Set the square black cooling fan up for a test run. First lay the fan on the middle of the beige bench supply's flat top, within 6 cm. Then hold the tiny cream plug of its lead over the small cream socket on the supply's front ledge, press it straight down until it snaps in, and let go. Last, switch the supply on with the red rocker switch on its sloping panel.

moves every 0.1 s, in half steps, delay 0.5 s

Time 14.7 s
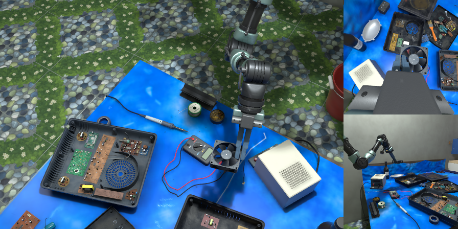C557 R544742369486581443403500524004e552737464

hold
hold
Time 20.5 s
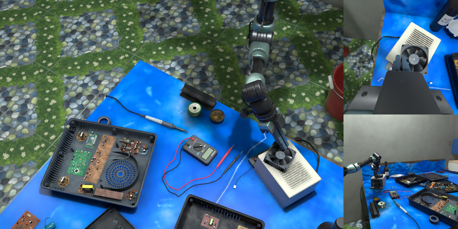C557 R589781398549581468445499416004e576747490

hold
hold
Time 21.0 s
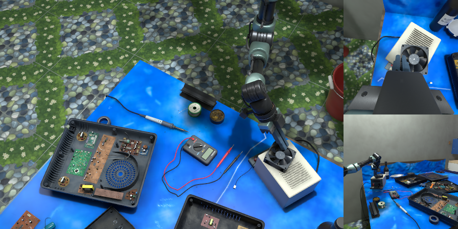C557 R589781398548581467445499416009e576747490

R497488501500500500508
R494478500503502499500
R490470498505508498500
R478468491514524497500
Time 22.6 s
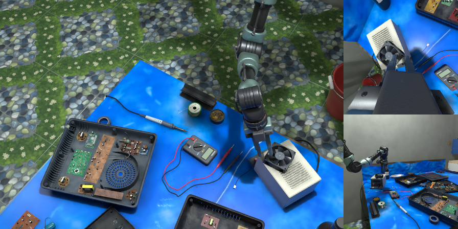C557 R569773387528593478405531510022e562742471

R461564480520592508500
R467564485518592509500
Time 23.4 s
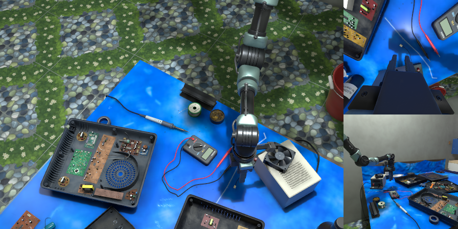C557 R551796377503600496498504600022e560734455

R501502498499504502500
hold
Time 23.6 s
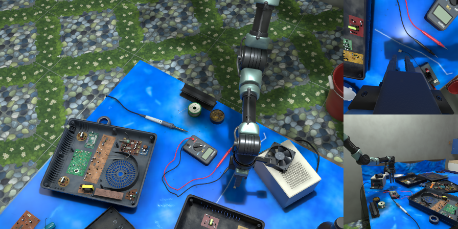C557 R549802377497600500527500596022e561732452

hold
R500508500
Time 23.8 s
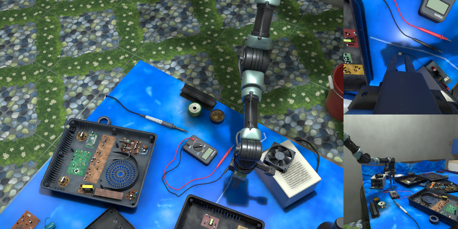C557 R548805377495600503543499590022e562730449

R500520500
R501526498500502500500
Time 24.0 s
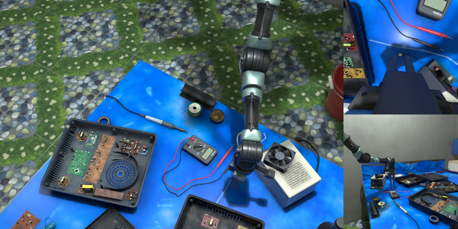C557 R548806377493600503546500589022e563730448

R501526498
R503522499
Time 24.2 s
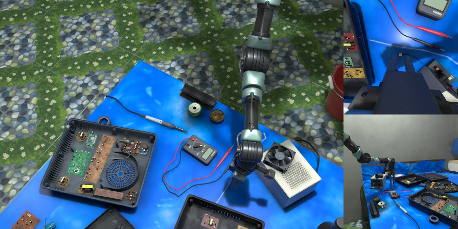C557 R548806377494600503546500589022e563730448

R500514500
hold
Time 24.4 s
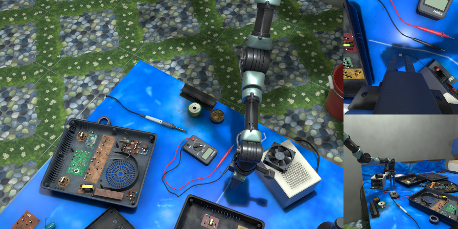C557 R548807377494600503546500589022e563729448

hold
R500500500500500500478
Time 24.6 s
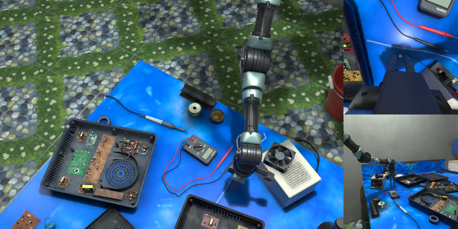C557 R548810376494600503547500588022e563729447

hold
hold
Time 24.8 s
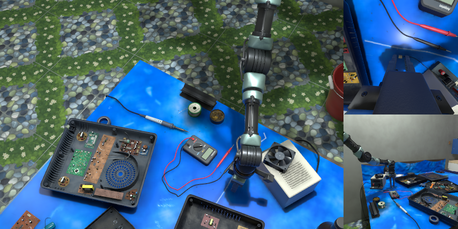C557 R549812376494600504547500588022e563728446

hold
hold
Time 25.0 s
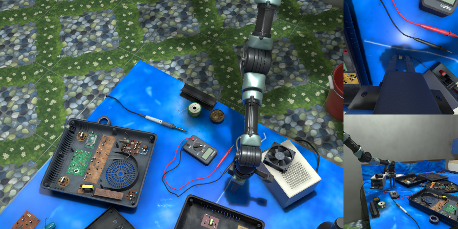C557 R548813376494600503547500588022e563728446

hold
R500494500
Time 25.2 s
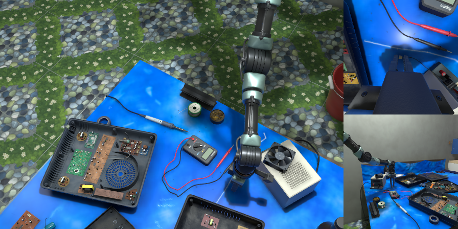C557 R548813376494600503547500588010e563728446

R500484500
R499470502500492500500
R500456506501480498500
R501446513501462496500
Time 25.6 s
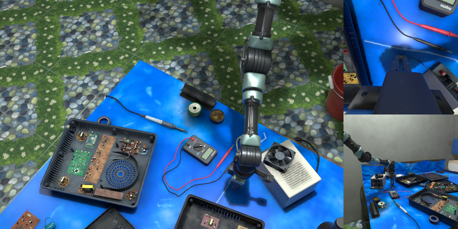C557 R548813376494600503547500588009e563728446

R501442518501442496500
R505448526501426496500
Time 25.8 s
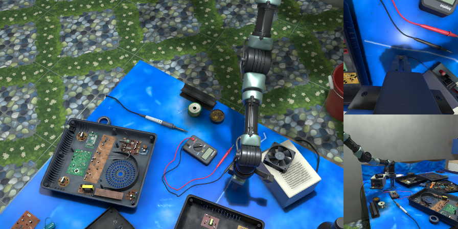C557 R548812376494600503547500588009e563728446

R508456533501416496500
R513466538501410496500
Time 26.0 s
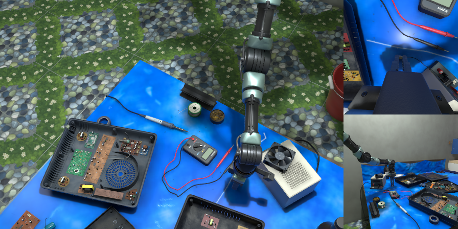C557 R548809376494600503545500589009e563729447

R518476542501408498500
R522484548501408498500
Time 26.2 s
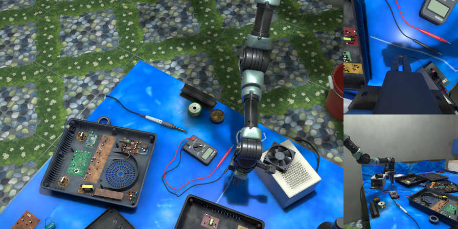C557 R549803378495600502532500595009e562731451

R525490551501408498500
R530496553501408498500
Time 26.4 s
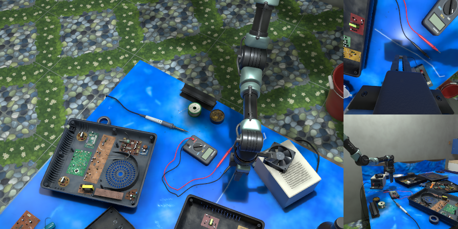C557 R549797380495600501505499600009e562734455

R535502557498408499500
R542508556498408499500
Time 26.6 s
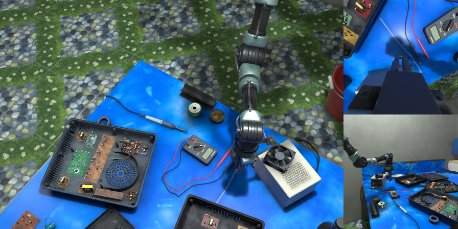C557 R550793385497600499470500596009e561737459

R549514550497408501500
R559522541497412501500
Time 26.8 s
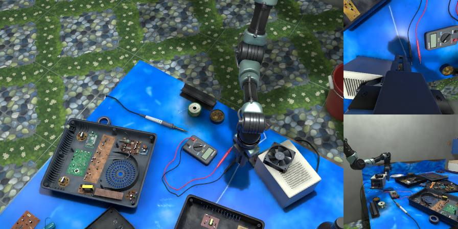C557 R553791390498600498439500579009e562740465

R567528531497420501500
R572534520497438501500
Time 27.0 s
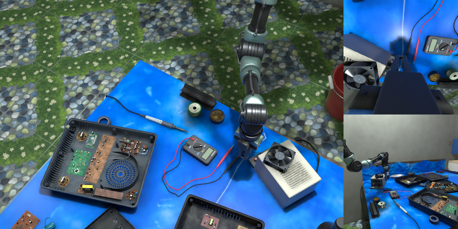C557 R556790396499600497415501553009e564743471

R571536511497456501500
R559536502498476499500
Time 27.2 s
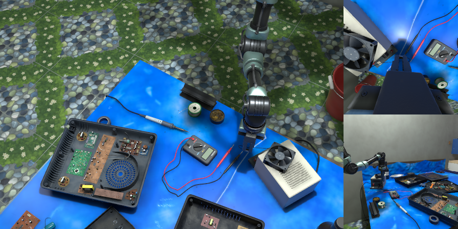C557 R560791402501600496402501521009e567745478

R546534499498492499500
R529526497500498500500
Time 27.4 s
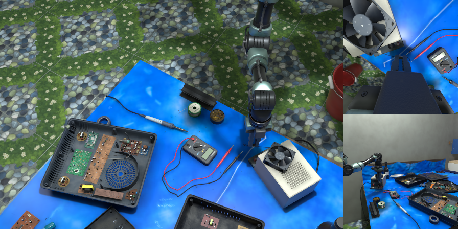C557 R567793407502600495401501487009e572747484

R514518497
R503510497
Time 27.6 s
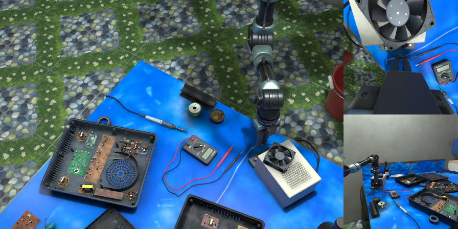C557 R575797410503600494407500463009e575747487

R503506499
hold
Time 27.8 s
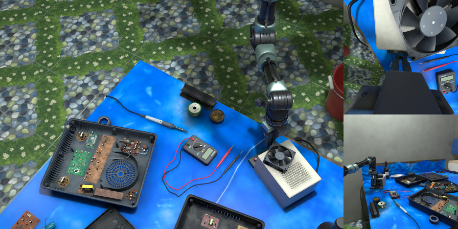C557 R582801410503600494412500453009e577747489

R500500500
hold
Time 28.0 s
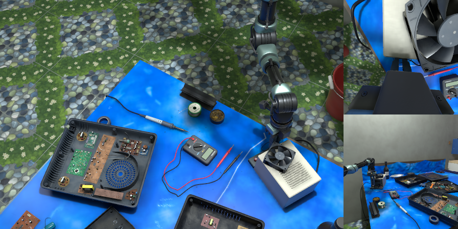C557 R585804410503600494412500452009e577747489

hold
R497502501
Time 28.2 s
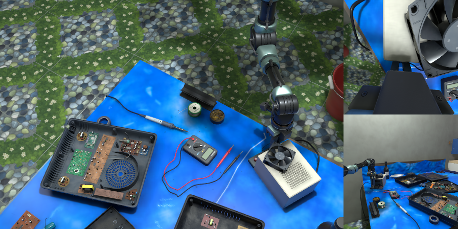C557 R586805410503600494412500452009e577747488

hold
hold
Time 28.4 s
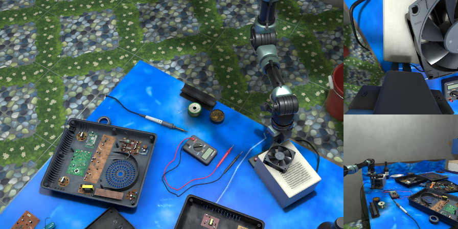C557 R586805410503600494412500452009e577747488

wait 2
R500502500
hold
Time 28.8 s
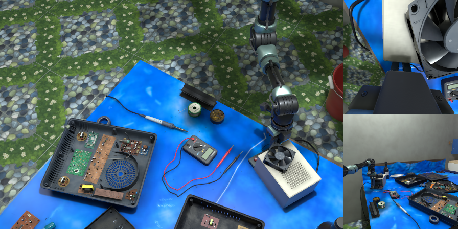C557 R586806410503600494412500452009e577747488

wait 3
R502500501
hold
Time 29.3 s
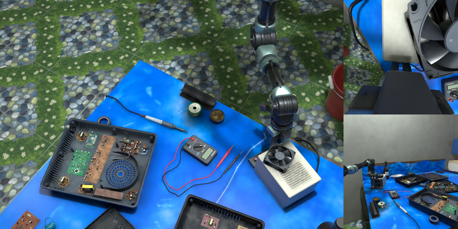C557 R586806410503600494412500452009e577747489

hold
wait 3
R501502498
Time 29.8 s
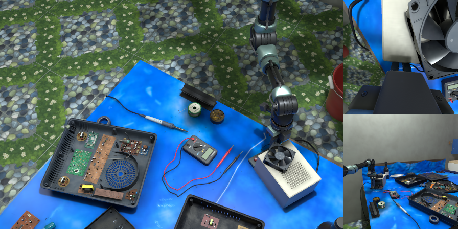C557 R586806410503600494412500452009e577747489

R501504498
R500504500
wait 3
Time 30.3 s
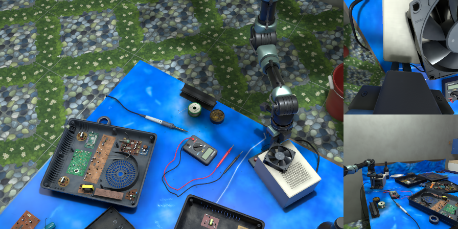C557 R586806410503600494412500452009e577747489

R500504500
R500508500
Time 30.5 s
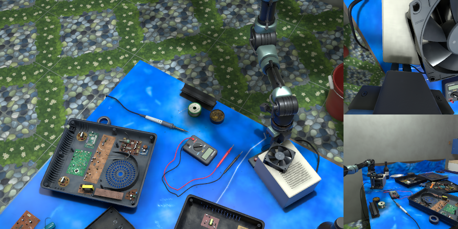C557 R586806410503600494412500452009e577747488

R500510500
R500514500
R500516500
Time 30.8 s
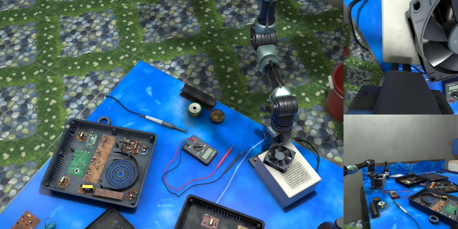C557 R586807410503600494412500452009e577747489

R500518500
hold
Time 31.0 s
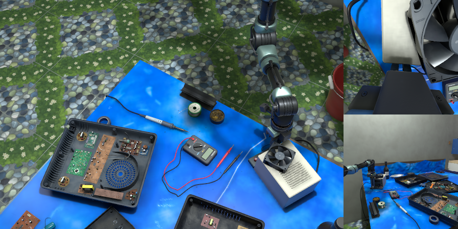C557 R586807410503600494412500452009e577747489

hold
R500510500
